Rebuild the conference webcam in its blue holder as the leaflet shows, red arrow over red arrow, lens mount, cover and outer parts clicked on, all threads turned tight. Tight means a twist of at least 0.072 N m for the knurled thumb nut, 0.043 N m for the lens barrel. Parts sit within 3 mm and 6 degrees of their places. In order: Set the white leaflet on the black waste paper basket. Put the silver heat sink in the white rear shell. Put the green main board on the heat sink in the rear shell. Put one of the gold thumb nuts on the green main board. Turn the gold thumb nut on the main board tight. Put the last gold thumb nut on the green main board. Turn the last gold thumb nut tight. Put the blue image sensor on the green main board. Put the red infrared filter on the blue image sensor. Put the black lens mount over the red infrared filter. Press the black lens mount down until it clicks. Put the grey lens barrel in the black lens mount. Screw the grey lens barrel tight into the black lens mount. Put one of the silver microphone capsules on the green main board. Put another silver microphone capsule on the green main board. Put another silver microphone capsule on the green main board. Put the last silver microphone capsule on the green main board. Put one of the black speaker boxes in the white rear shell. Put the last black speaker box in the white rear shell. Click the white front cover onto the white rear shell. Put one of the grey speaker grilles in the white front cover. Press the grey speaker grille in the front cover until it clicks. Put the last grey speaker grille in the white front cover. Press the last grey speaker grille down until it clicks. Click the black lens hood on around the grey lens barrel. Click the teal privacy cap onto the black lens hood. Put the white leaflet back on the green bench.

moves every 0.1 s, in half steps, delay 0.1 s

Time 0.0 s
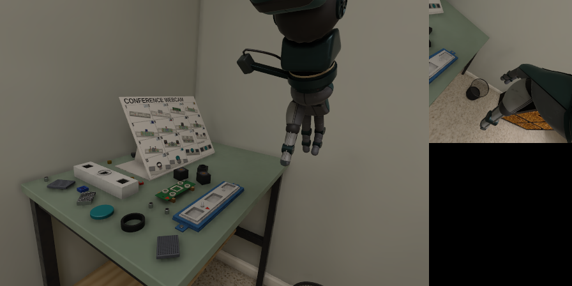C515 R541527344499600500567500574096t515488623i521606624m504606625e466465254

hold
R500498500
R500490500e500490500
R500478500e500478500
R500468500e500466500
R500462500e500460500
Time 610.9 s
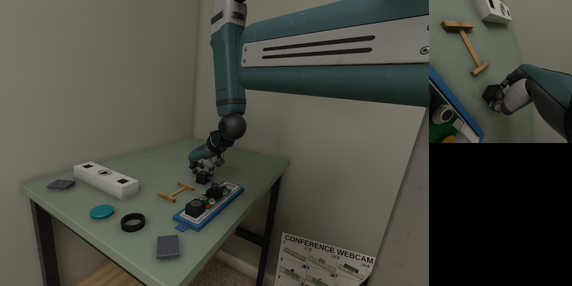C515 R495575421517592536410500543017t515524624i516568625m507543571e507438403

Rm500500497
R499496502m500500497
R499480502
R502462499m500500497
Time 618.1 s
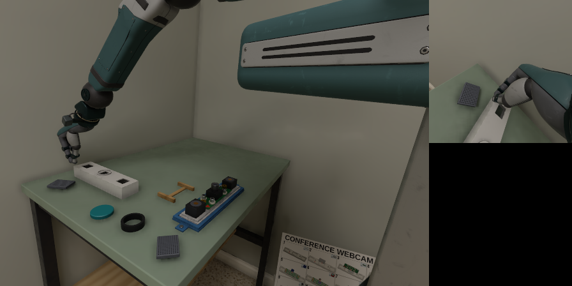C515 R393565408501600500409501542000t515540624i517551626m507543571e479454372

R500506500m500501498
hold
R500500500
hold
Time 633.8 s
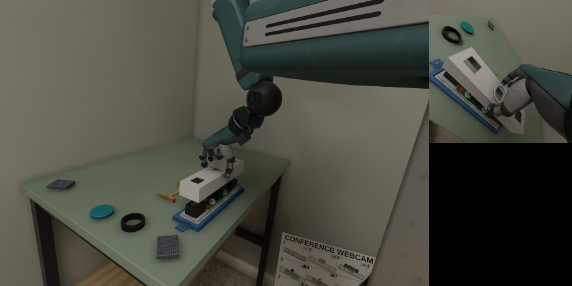C515 R506556388511598516415501552032t516517624i515584625m506545563e500424395

R501526498501498498500
R500536500
R500540500
R500538500
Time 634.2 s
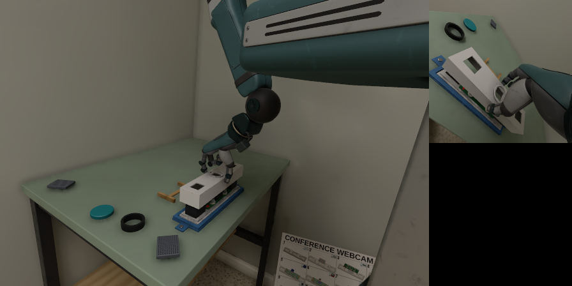C515 R506561388511598516414501551032t516517624i515584625m506545563e499430396

R501530498
R501518498
hold
hold
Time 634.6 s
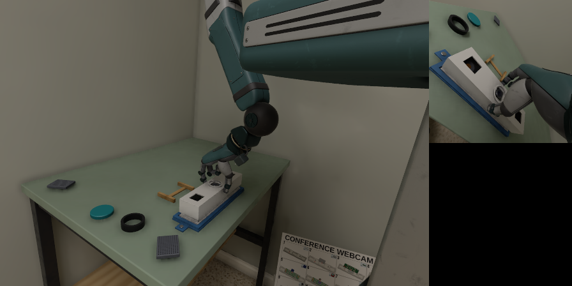C515 R506568387511598516414501551032t516517624i515584625m506545563e498437397

hold
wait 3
R502504501
R502508501
R500510500
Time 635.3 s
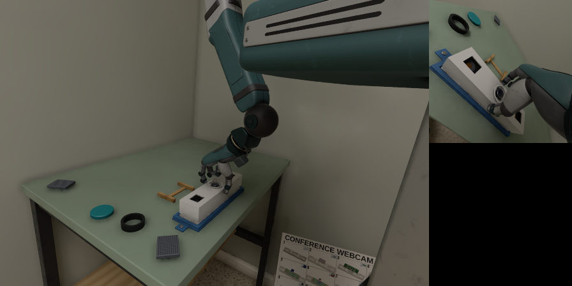C515 R506569387512598516414501551032t516517624i515584625m506545563e498438397

R498508501
R500506500
hold
hold
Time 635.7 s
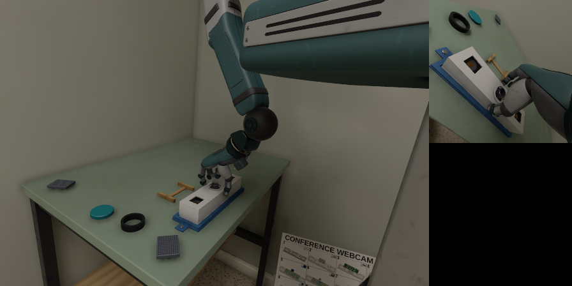C515 R506570387511598517414501551032t516517624i515584625m506545563e498440397

Rt501522495i502476497
Rt503535490i504464492m500500501
Rt504540487i505459489
R502506499t504541486i505457488
R502514499
R503518497m500500499
R503522497
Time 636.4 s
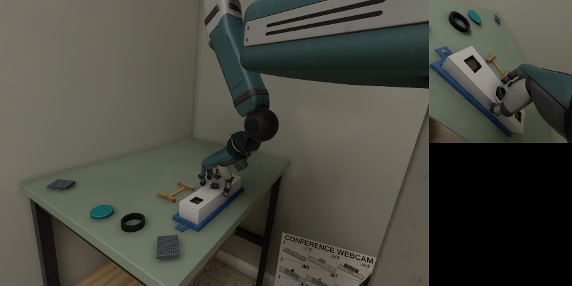C515 R506571387511598517414500552031t516518624i516584625m506545563e498440398

hold
hold
hold
R500510500i504457489
R498500501
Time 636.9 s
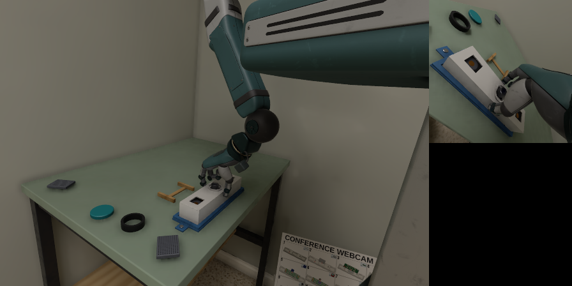C515 R506571387511598517414500552031t516519624i516585625m506545563e498441398

R498496501
R498492499t503538487i503459489
Rt502537488i502461490
hold
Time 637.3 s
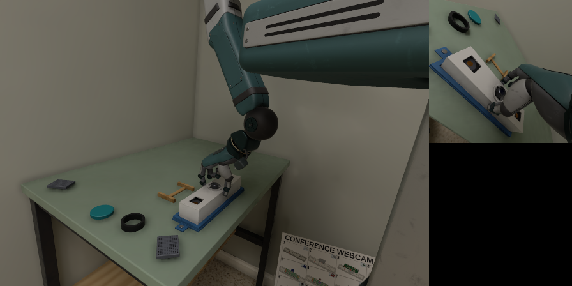C515 R506570388511598516414501552031t517518624i517584625m506545563e498439398

Rt502536489i502462491
R498496499t502535489i503463491
Rt502534489i503464492
R500496500t502534490
hold
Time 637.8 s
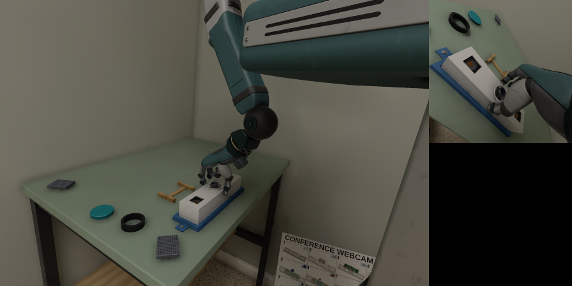C515 R506570388512598516414501551031t516518624i516584625m506545563e498439397

hold
R500504500
R500508500
R501506498
hold
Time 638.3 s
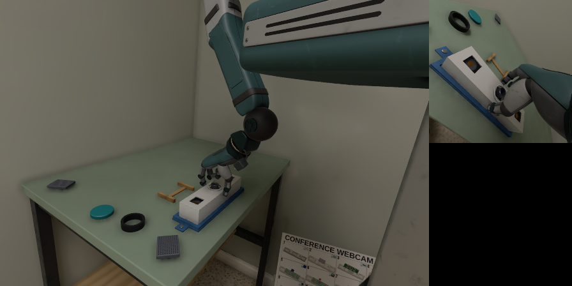C515 R506570388511598517414501552031t516518624i516584625m506545563e498440398

hold
Rt501527493i501472495
Rt500509499i500490500
R500504500t500499500i500501500
Rt500497500i501503500
Rt501496500i501505500
Rt500488500i500507500m500499505
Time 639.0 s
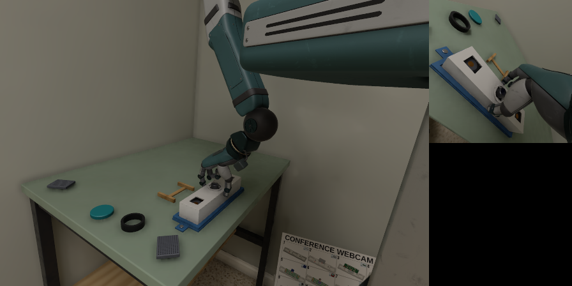C515 R506571388511598517414501551035t516516624i516586625m506545563e498440397

R500500500t500490500i500504500m500499506
Rt499494500i499498500m500500506
Rt499500500i499494500m500500506
Rm500500506
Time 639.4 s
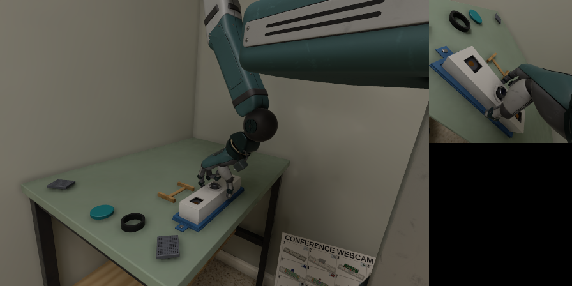C515 R506571388511598517414501551046t515506625i516590625m506544569e498440398

Rt500501500
hold
hold
hold
R500486500
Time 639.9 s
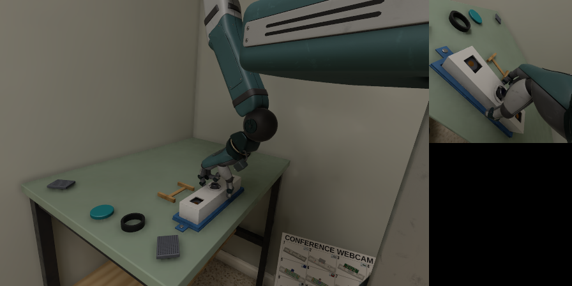C515 R506571388511598517414501551044t515507625i515587625m506544574e498440398

R500474500
R500476500
R500482500
R500490500
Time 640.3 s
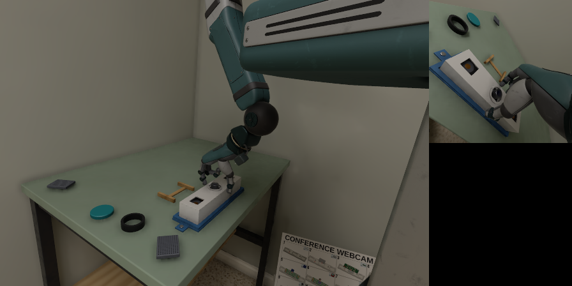C515 R506567388511598517414501551043t515507625i515586625m506544574e498436397

hold
hold
R500498500
R500490500e500490500
R500474500e500474500
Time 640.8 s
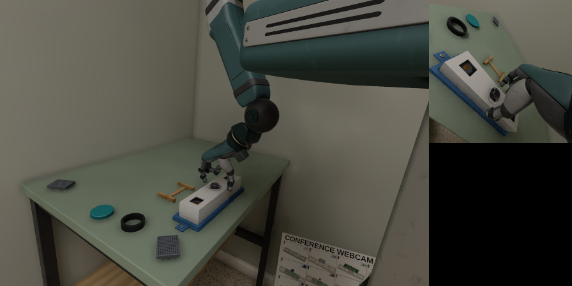C515 R506566388511598517414501551043t515507625i515586625m506544574e498435397

R500458500e500460500
R502452501e500452500
R500456500e500456500
R500464500e498466499
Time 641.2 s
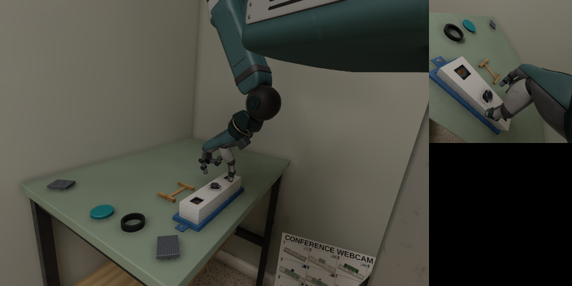C515 R506557388511598517414501551043t515507625i515586625m506544574e498426397

R500480500
hold
hold
hold
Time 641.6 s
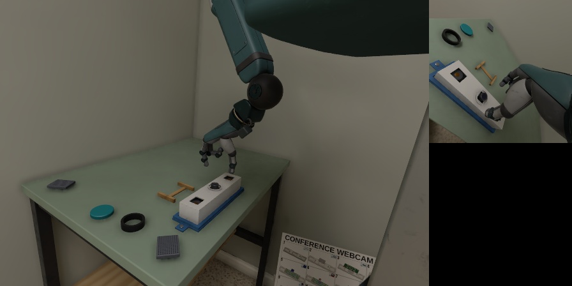C515 R506553388511598517414501551043t515507625i515586625m506544574e498422397

hold
R490508477500490500500
R477520453500480500500
R467526437502472501500
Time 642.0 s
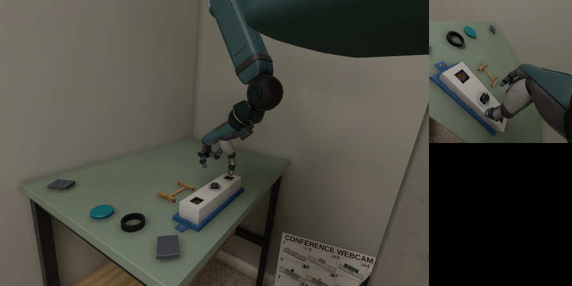C515 R505554384511598517412501547043t515507625i515586625m506544574e496423396

R463530428502468501500t500504500i500496500
R463532422500464500500
R461532421500464500500
R461530421499464502500t500503500i500496500
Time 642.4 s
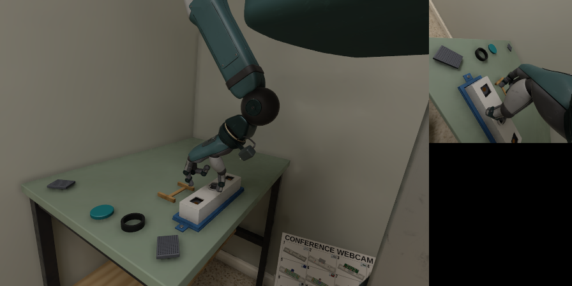C515 R496562368506598520402501521038t515510625i515583625m506544574e481433376

R461532421499464502500t501512499i501487499m500500498
R461532419499464502500t500503500i500496500m500499500
R461532419499466502500t500498500i500504500m500500501
R464530424500468500500
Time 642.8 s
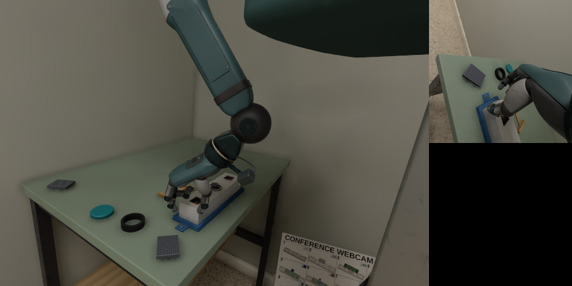C515 R488568353500598522400500497028t515516624i515575625m506543573e475438360

R467526431500472500500
R478522451498482499500
R489516472498490499500
R493508486
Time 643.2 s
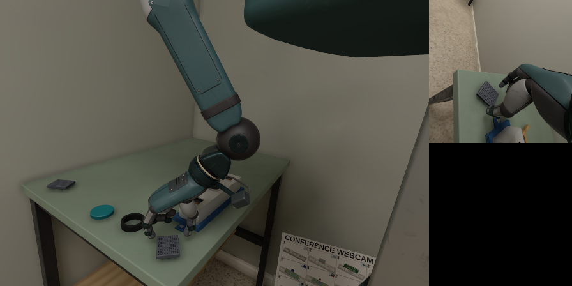C515 R482574341496598521402501480036t515512624i515582625m506544575e472442343

hold
hold
hold
hold
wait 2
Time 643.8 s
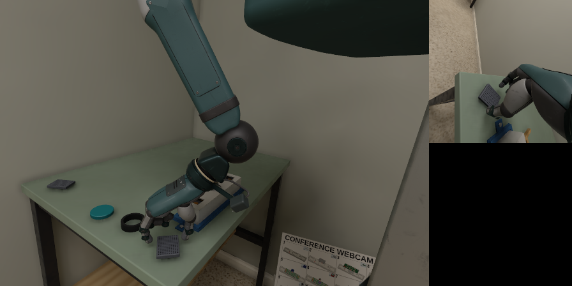C515 R481574340496598521402501479036t515512624i515582625m506544575e472442342

R502512501
R502522501
R504522501
R502516501
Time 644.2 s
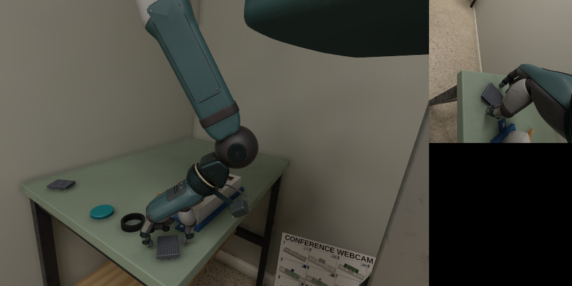C515 R482577340496598521402501479036t515512624i515582625m506544575e472445342

R502510501
hold
hold
Rt500506500i500494500
Ri500490500
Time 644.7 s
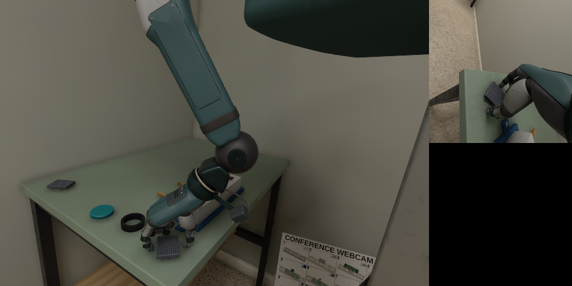C515 R482579340496598521402500479035t515513624i515581625m506544575e472447342

Ri500495500
Rt500504500i500495500
Rt500504500i500496500
hold
Rt500501500i500498500
Rt500505499i501494499m500500498
Rt500509498i501490498m500500497
Rt500510498i501489498m500500497
Rt501511498i501489498m500500497
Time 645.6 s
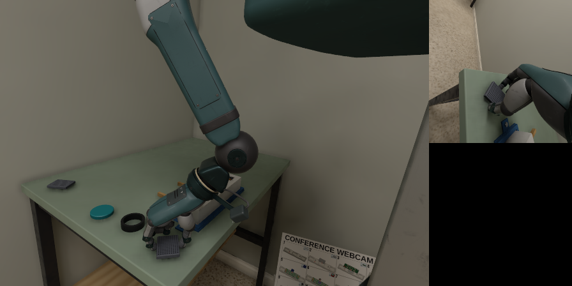C515 R482579340496598521402500479025t515519624i515574625m506544572e472447342

R500500500504494501500m500500497
R500500500508488502500m500500497
R501500498512484503500m500500497
R502500499513482506500
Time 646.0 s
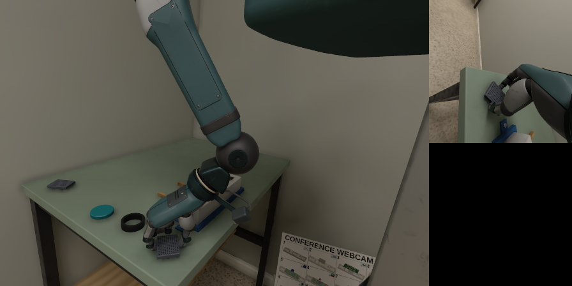C515 R482579340494597524404500474024t515520624i515574625m506544569e472447341

R503500497515480506500m500500497
R503502497515480506500
R502502499511484505500m500500497
R502500499509488504500
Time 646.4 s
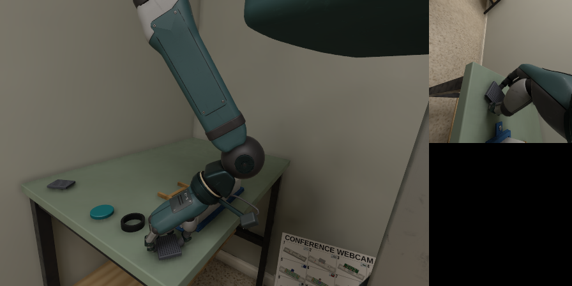C515 R482579340486593533408500460024t515520624i515574625m506544565e473450339

hold
Rm500501498
hold
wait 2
Rt500505499i501494499
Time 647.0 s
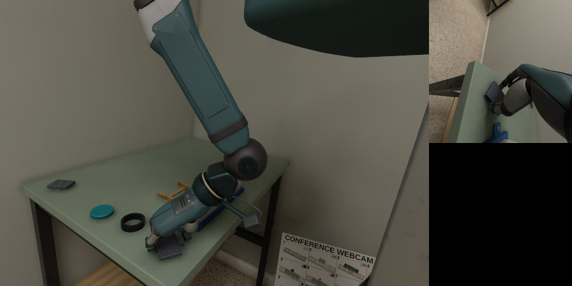C515 R482578340483592535410500457025t515520624i515574625m506545562e473451339

Rt501500500i500499500
Rt500498500i500502500
Rt500496500i500504500
Rt500496500i500504500
Ri500503500m500500501
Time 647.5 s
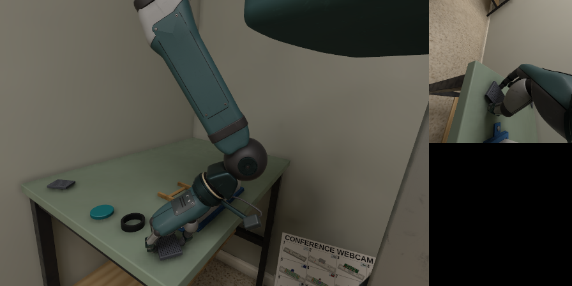C515 R482579340483592535410500457028t515517624i515576625m506545562e473451339

Rt500498500i500502500m500499505
Rm500499506
Rm500500506
Rm500500506
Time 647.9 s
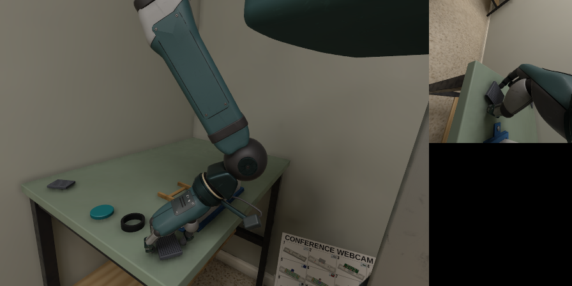C515 R482579340483592535410500457032t515514624i515579625m506544567e473451339

Rm500500505
Rm500499504
hold
Rt500505500i500495500
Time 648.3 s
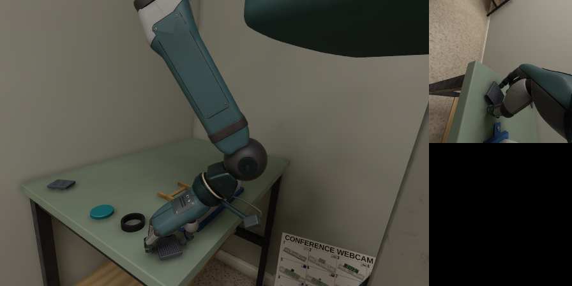C515 R482579340483592535410500457032t515514624i515579625m506543574e473451339

hold
Rt500505500i500495500
Rt500504500i500496500
Rt500501500i501498500
Rt500506499i501493499m500500499
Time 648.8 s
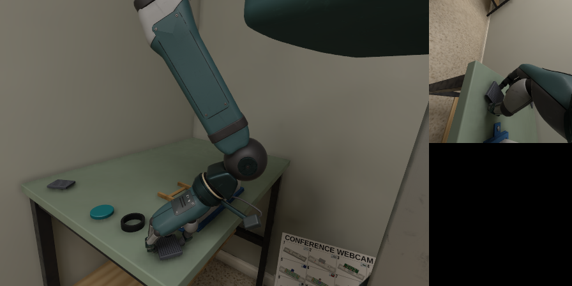C515 R482579340483592535410500457026t515518624i515575625m506543574e473451339

Rt500511498i501488498m500500497
Rt501512498i501487498
Rt501513498i501487498m500500497
Rm500500497
Rm500500497
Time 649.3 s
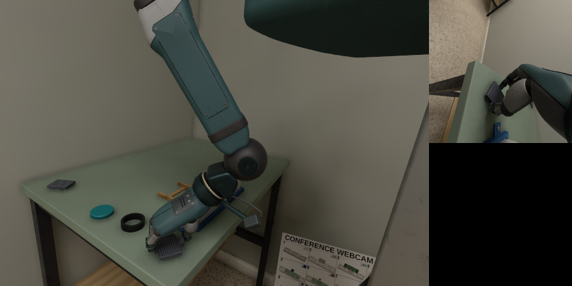C515 R482579340483592535410500457024t515519624i515573625m506543569e473451339

Rm500500497
hold
R496490501m500500497
R487474501
R472458503
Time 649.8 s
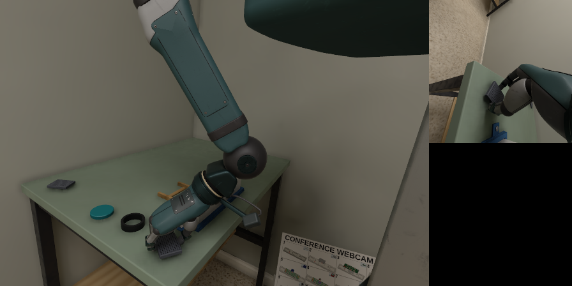C515 R481577340483592535410500457024t515519624i515573625m506543566e473450339

R456450503t501513498m500501498
R455452513500504500500
R474460528500510500500
R502472548500516500500
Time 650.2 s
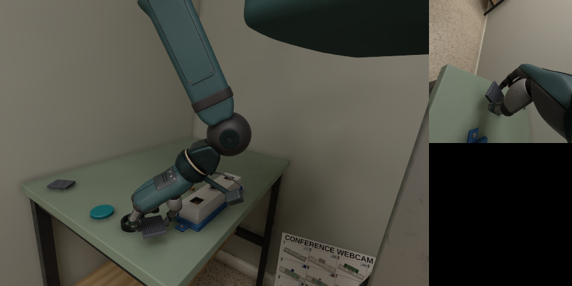C515 R473566343484592536408500460024t515520624i515573625m506544564e471435342

R531482564500522500500
R548488577500528500500
R558490586500534500500
R559492588500536500500
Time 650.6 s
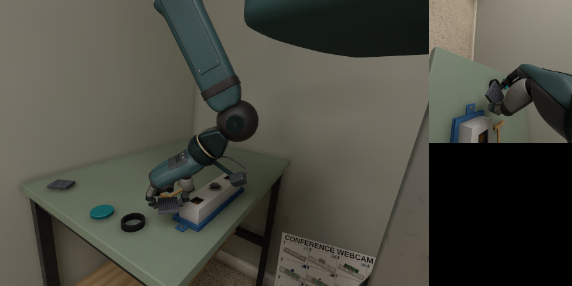C515 R480563356491592538403500476024t515520624i515573625m506544564e473434353

R559490588502538501500
R557490588502538501500
R558492586502538499500
R557492583501538498500
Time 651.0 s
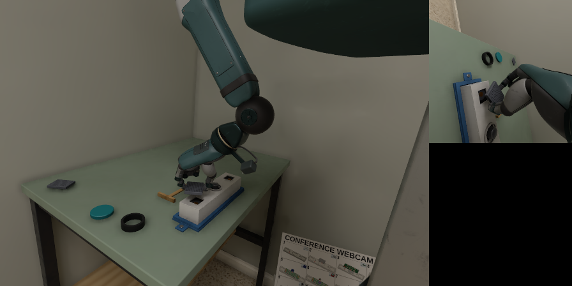C515 R493561374501592539400500504024t515520624i515573625m506544564e481435376

R557490583501538498500
R556490585502538499500
R558490586502538501500
R557490581502534501500
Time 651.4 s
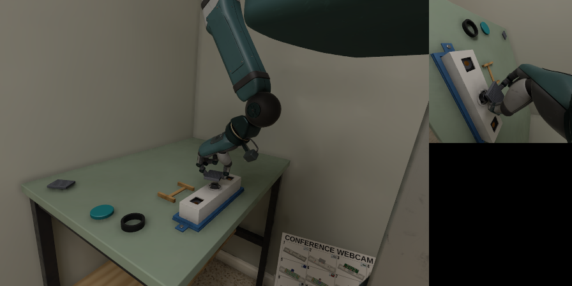C515 R507559394514592536406500535024t515520624i515573625m506544564e499431399

R551492573501530498500
R540496558501522498500
R527500538500514500500
R515500521500508500500
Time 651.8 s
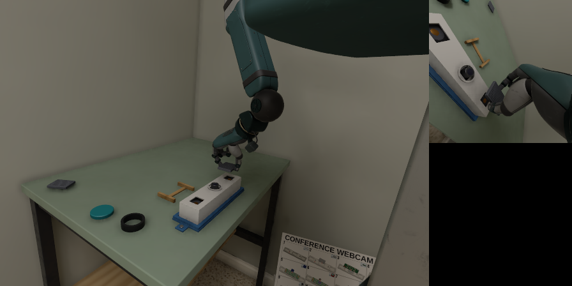C515 R515558405520592534413501550024t515520624i515573625m506544564e510428407

hold
R503500503
hold
hold
hold
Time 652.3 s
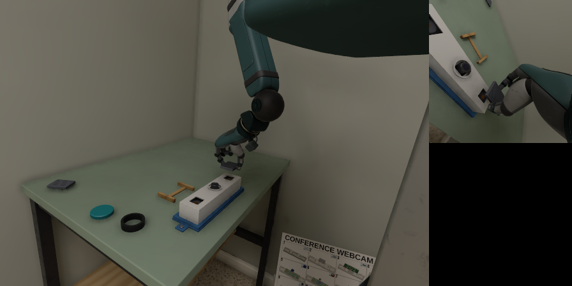C515 R516558407521592533414501552024t515520624i515573625m506544563e513428409

R500500500
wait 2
R500514500502500501500
R500530500
R500534500
R501530498
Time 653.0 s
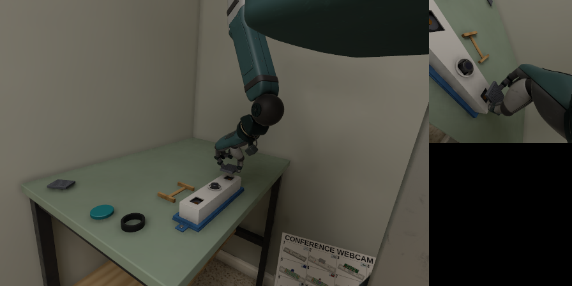C515 R516561407521592534414500552024t515520624i515573625m506544563e513432409

R499522498
R498514499
R500506500
hold
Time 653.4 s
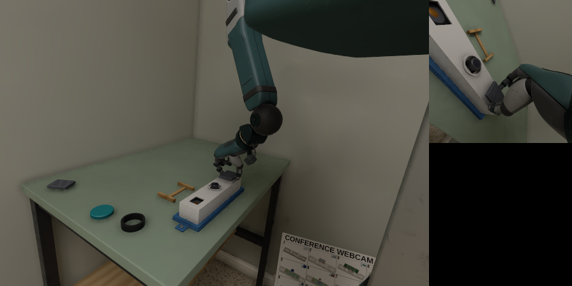C515 R516566407520592534414500552024t515520624i515573625m506544563e513437409

R500502500500500500500
hold
Rt501510498i501490498m500501499
Rt500503500i500497500m500500499
Rt500499500i500501500m500499500
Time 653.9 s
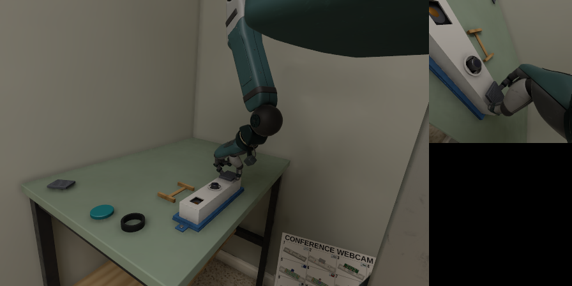C515 R516566407520592534414499552025t515519624i515573625m506545563e512437409

Rt500497500i500504500m500499501
Rt500495500i500505500
Ri501505500m500500505
Rt500498500i501503500m500500506
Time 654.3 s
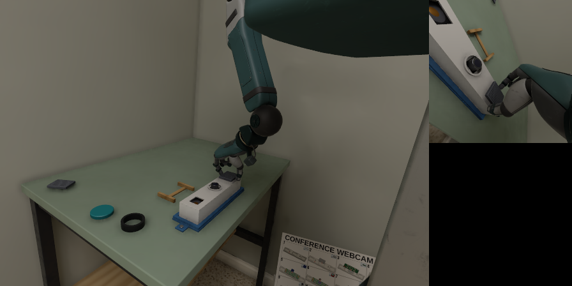C515 R516567407520592534414500552032t515514624i515578626m506544565e513437409

Rm500499507
Rm500500506
hold
Rm500501503
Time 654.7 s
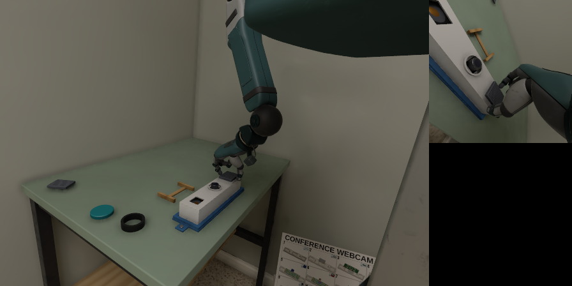C515 R516567407520592534414500552032t515514624i515580625m506543572e513437409

hold
Rm500500501
hold
R500490500
R500480500499502502500
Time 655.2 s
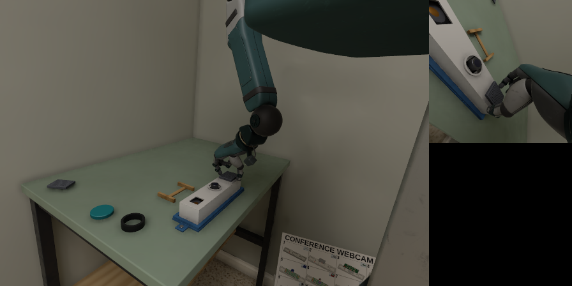C515 R516566407520592534414500552033t515514624i515580625m506544574e513436409

R500482500495508505500
R501492502490514508500
R501498502487520509500
R501498502484524512500
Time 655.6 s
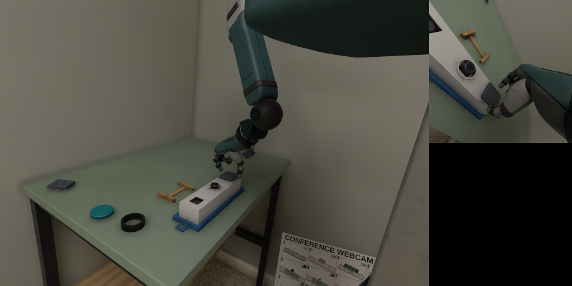C515 R516564407519594528418499558033t515514624i515580625m506544574e513433410

R499498502485524510500
R499498502487520509500
R499498502490514506500
R502498501495510505500
